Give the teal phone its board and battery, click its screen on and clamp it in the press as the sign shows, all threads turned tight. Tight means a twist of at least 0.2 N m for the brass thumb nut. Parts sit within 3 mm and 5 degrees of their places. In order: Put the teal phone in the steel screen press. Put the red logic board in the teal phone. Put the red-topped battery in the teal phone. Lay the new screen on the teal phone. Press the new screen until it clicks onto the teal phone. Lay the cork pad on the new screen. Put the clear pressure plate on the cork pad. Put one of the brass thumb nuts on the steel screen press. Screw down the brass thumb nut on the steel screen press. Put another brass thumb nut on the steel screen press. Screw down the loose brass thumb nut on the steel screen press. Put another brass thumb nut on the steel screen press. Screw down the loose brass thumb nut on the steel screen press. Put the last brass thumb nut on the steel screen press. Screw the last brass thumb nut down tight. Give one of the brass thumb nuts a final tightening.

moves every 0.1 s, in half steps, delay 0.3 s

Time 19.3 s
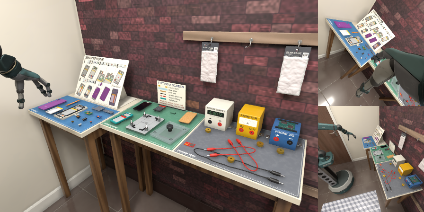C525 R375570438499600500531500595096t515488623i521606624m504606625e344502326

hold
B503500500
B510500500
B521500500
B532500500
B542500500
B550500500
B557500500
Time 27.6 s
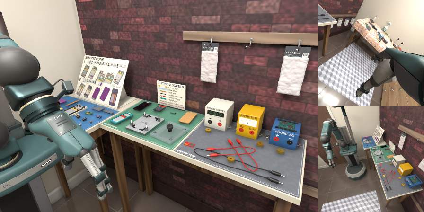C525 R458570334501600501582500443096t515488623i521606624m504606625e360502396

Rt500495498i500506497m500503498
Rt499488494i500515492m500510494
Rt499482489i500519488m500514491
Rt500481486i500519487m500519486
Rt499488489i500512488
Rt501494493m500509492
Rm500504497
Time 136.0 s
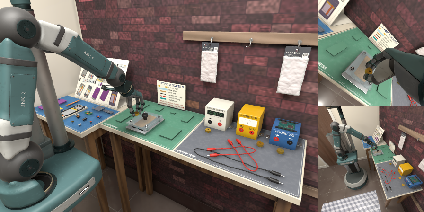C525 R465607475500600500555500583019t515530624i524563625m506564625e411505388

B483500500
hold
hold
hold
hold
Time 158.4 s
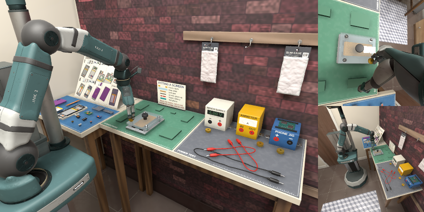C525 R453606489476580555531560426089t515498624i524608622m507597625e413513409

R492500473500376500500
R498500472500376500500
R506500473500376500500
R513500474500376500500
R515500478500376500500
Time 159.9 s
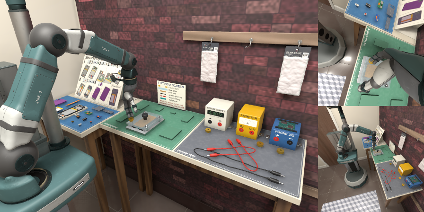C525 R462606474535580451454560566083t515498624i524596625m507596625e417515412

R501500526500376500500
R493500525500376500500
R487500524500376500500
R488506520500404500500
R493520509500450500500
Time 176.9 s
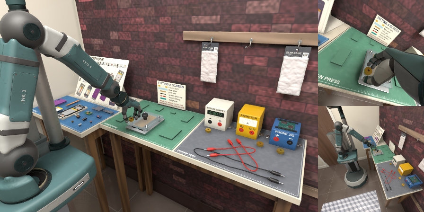C525 R457618481487598514574500567035t514522624i524572625m506574625e409507397

R497500504485468482500m500500501
R493500507473440467500
R491500505470428458500m500497500
R492500503476432457500m500496500
R494500503488458473500
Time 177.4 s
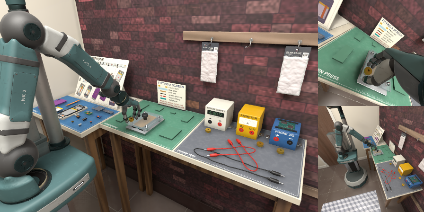C525 R457618481498600503558499582035t515523624i524571625m506575626e409507398

Rt500506500i500493500m500493500
R498500500500498498500t500501500i500499500m500499499
R498500498500500500500t501510498i499495499m500495498
Rt502522493i498489497m500489496
Rt503533487i498483495m499483494
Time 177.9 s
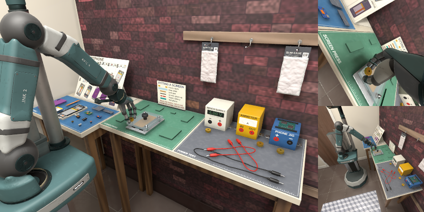C525 R457618481518598495529500596027t515526624i524567625m506569626e408507399

Rt503529488i498484495
Rt504529487m499485494
R502498500t504530487i498484495
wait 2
R502498500500502502500
R502498500503510506500
R504500499504516512500
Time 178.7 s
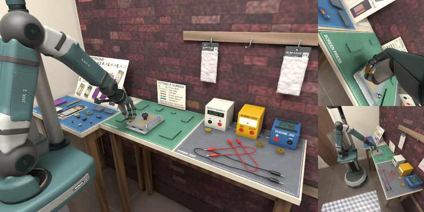C525 R456618481518598495529500596016t515532623i524563625m505564624e408507399

R504498499504520514500t505529487i497486494m500486494
R504498499506520513500
R506498497508522513500t506529488i497487495m500487495
R506498497508522513500
R506500497506522513500
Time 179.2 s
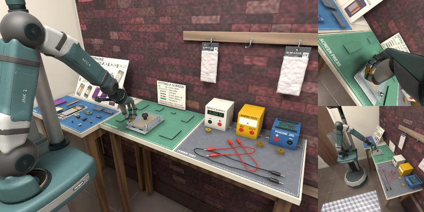C525 R456618481511599495538500593016t513532623i524562625m505564624e408507399

R506500497508522513500
R505500495508522511500
R505500495510522511500
R507500495510522511500t507528488i497488496m500485494
R505500495508520511500
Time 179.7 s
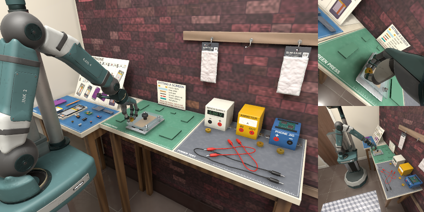C525 R456618481499600501555500584016t514532623i524562624m506565624e409507399

R506500497505512507500
R504500497t508527488m499487494
Rt508527489
Rm499487495
Rt506519493i499491497m500491497
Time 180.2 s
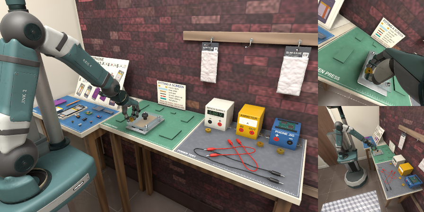C525 R457618481491599508567500574017t513532623i523563625m507564624e409507398

Rt502506498i500497499m500497499
Rt500499500i500501500m500501500
Rt500497500i499503500m500503500
Rt500494500i499505500m500505500
Rt502492500i499507500m500507500
Rt502494501i500505500m500503501
Rt502497501i500502500
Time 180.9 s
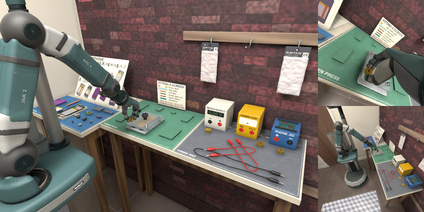C525 R457618481491599508568500574022t513529623i524566625m507567624e409507398

Rt501500501
hold
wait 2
R500472500497494496500
R504446499497490492500t500497500i500503500m500503500
R531442490504492483500
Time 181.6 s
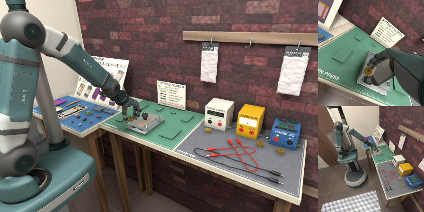C525 R457618481491599508568500574033t515523624i523571625m507571625e409507398

R562460482515498474500
R582478477520506471500
R591486474522510471500
R599492473521514473500
R607494472517516476500
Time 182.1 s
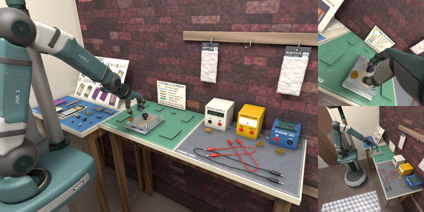C525 R466607479505599514564486576038t515520624i523574625m507574625e406505392

R611496471513518480500
R613498471510518487500
R615500471505520493500
R615502471504520499500
R617504468503522508500
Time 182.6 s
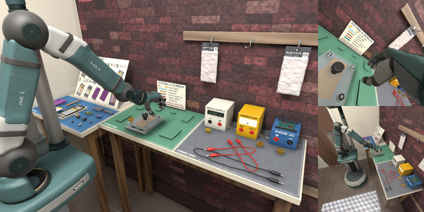C525 R493605473527592527568462563039t515520624i523574625m507574625e414507393

R613504467504524516500
R603504468505526522500
R591506470506526527500
R577508474504526530500
R567508475504526530500
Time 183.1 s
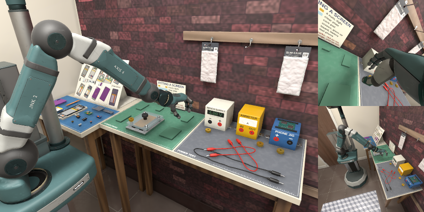C525 R524606466525594524583466545039t515520624i523574625m507574625e430514397

R563508475504526530500
R562512478506526527500
R556522484507526525500
R547534492509524523500
R531544502508518515500
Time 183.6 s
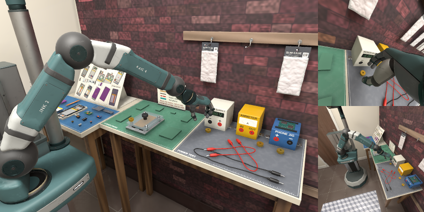C525 R540608460506597524596488525039t515520624i523574625m507574625e440521399

R513546510509512505500
R503530508
R500512502
hold
hold
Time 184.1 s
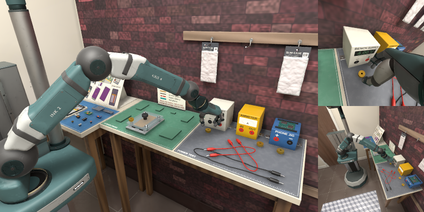C525 R548618461497595531600500508039t515520624i523574625m507574625e450531402

R501516506
R502532512500498500500
R502536514
R499526510500498500500
R497520506498496500500
